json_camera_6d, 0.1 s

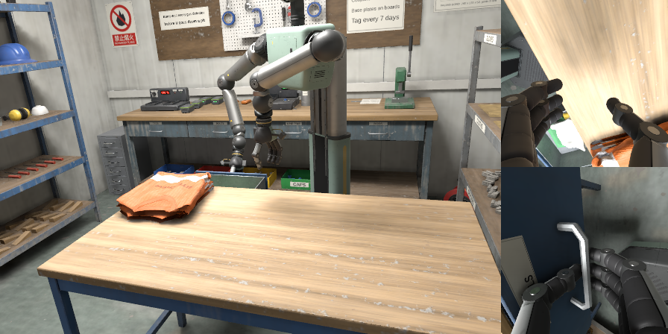R -91 90 2067, -12 96 -26, 31 29 91, 4, tips 0 -10 143, 23 11 146, 0 11 146, -23 11 146. L 63 -19 1505, 7 94 33, -70 28 -65, 60, tips 0 40 145, 23 -38 146, 0 -38 147, -23 -38 147. Base. Camera 1449, -8 -94 -33
{"right": {"position": [-0.091, 0.090, 2.067], "rotation": [-0.944, -0.031, 0.329, 0.307, 0.286, 0.908], "gripper": 0.004, "thumb": [0.000, -0.010, 0.143], "index": [0.023, 0.011, 0.146], "middle": [0.000, 0.011, 0.146], "ring": [-0.023, 0.011, 0.146]}, "left": {"position": [0.063, -0.019, 1.505], "rotation": [0.708, 0.181, -0.682, -0.702, 0.283, -0.654], "gripper": 0.060, "thumb": [0.000, 0.040, 0.145], "index": [0.023, -0.038, 0.146], "middle": [0.000, -0.038, 0.147], "ring": [-0.023, -0.038, 0.147]}, "base": [0.000, 0.000, 0.000]}

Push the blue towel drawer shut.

{"right": {"position": [-0.091, 0.090, 2.067], "rotation": [-0.944, -0.031, 0.329, 0.307, 0.286, 0.908], "gripper": 0.002, "thumb": [0.000, -0.010, 0.145], "index": [0.023, 0.009, 0.147], "middle": [0.000, 0.009, 0.147], "ring": [-0.023, 0.009, 0.147]}, "left": {"position": [0.063, -0.019, 1.505], "rotation": [0.708, 0.181, -0.682, -0.702, 0.283, -0.654], "gripper": 0.060, "thumb": [0.000, 0.040, 0.145], "index": [0.023, -0.037, 0.146], "middle": [0.000, -0.037, 0.147], "ring": [-0.023, -0.037, 0.147]}, "base": [0.000, 0.000, 0.000]}
